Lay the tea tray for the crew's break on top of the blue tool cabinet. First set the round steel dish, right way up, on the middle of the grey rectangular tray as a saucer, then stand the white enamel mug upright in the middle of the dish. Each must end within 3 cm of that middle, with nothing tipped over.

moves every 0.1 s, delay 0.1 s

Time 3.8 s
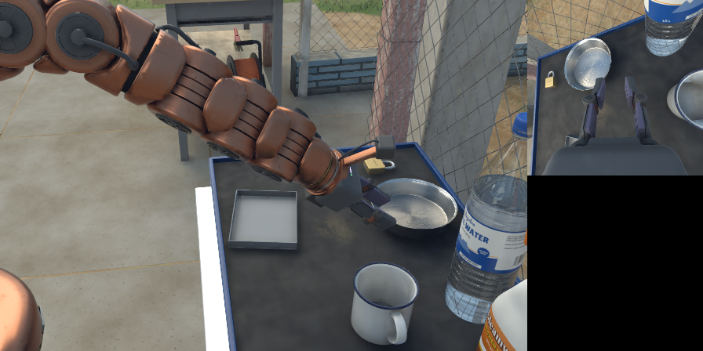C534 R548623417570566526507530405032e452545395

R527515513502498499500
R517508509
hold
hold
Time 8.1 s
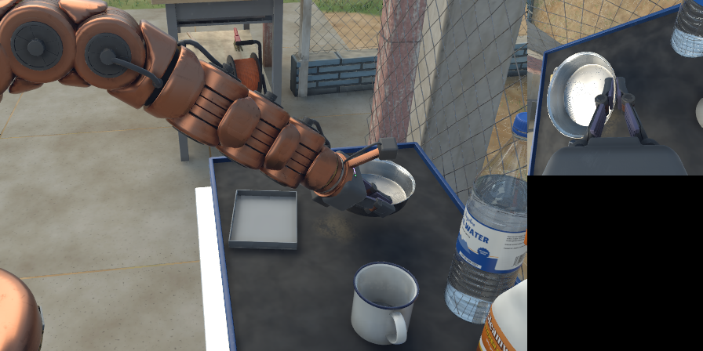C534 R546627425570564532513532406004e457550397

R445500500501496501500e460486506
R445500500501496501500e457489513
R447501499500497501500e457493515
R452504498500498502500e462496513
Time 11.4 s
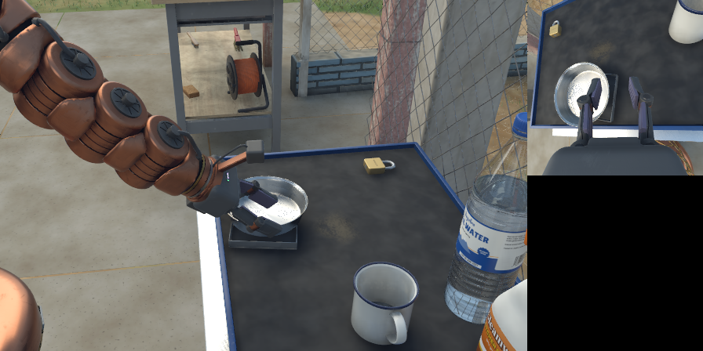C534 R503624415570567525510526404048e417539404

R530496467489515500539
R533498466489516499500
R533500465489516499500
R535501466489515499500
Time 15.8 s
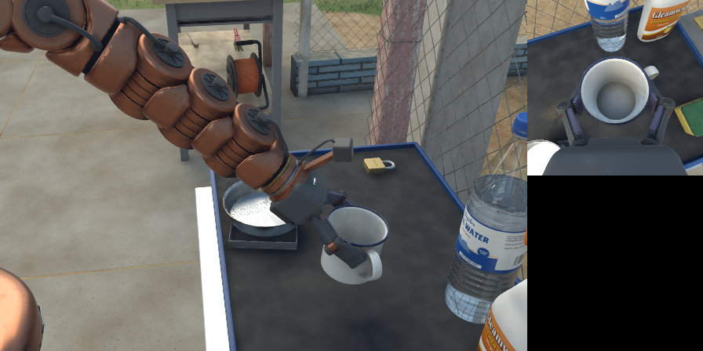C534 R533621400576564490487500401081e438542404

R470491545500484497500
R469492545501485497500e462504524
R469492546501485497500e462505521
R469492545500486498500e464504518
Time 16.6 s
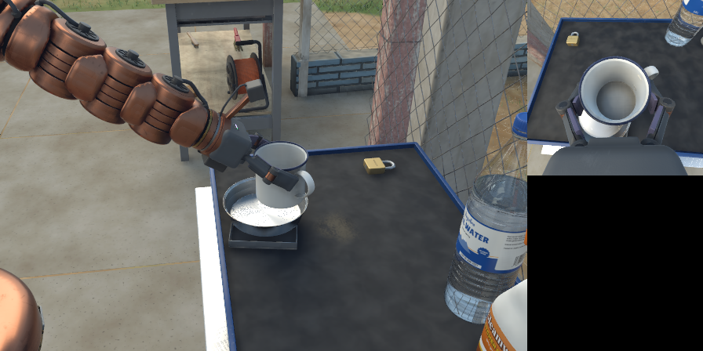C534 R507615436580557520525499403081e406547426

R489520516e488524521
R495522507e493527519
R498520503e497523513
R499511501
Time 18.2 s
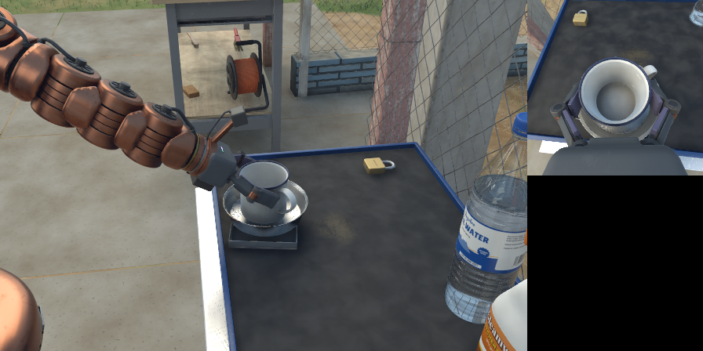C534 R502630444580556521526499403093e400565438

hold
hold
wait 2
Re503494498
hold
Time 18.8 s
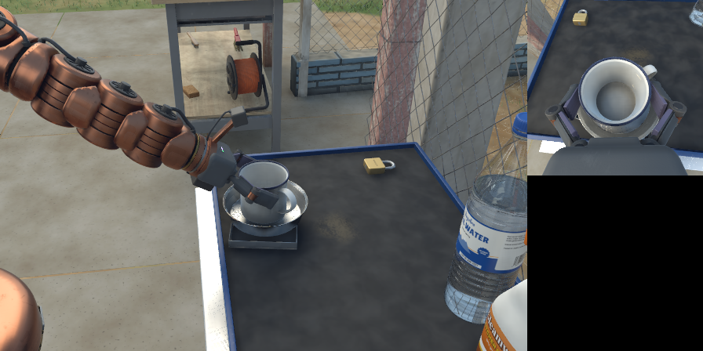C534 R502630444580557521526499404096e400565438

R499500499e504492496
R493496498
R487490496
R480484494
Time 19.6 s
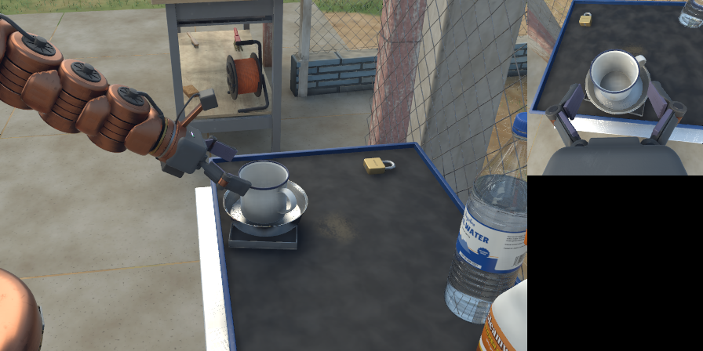C534 R489620440580556522527500404096e390552430

R476462493
R482469495
R488478497
R494488500
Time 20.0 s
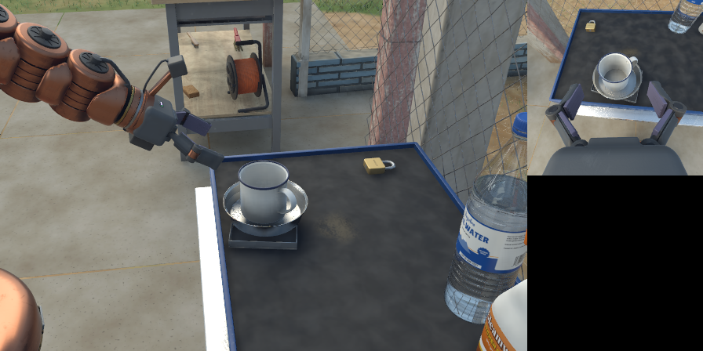C534 R480606438580557522527500404096e382537414

hold
R500499500
hold
hold
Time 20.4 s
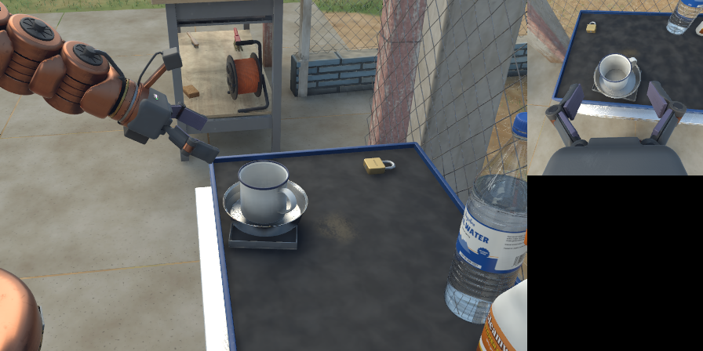C534 R479604437580557521526499403096e381534410

hold
hold
hold
hold
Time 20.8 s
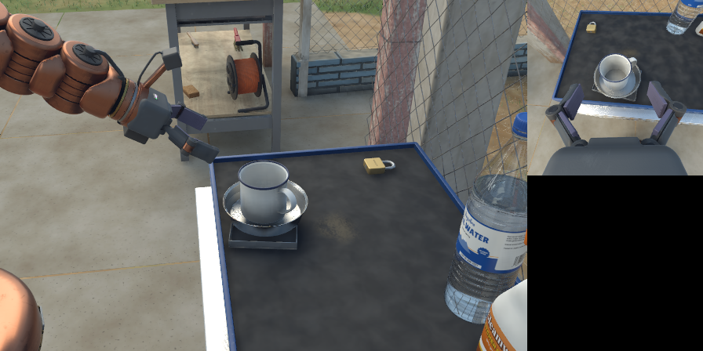C534 R479604437580557521526499403096e380534410

hold
hold
hold
hold
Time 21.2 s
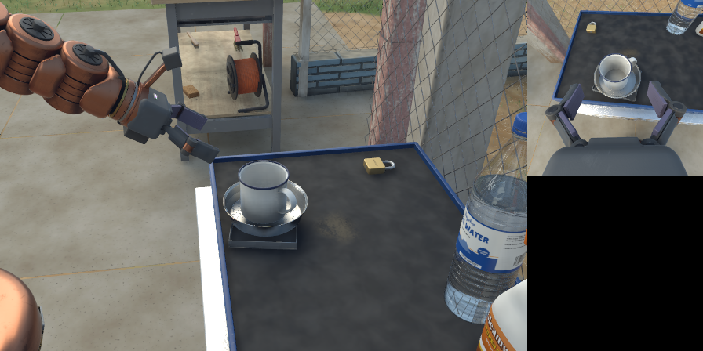C534 R479604437580557521526499403096e380534410

done
